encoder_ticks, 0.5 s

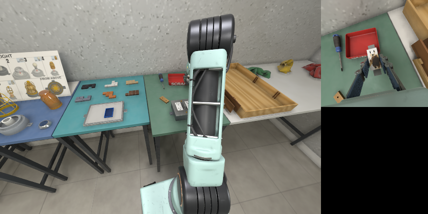R joints 14 35 -19 85 35 36 -42, 662 -275 90, 51 -9 -86, -16 -99 1, 36. Torso joints 261. Base. Camera -2 114 549, 68 -18 -71, -26 -97 0
2208,2441,1832,3019,2444,2455,1569,36,261,0,0,2048

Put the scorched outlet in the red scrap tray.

2125,2593,1773,2776,2399,2515,1786,27,261,0,0,2048
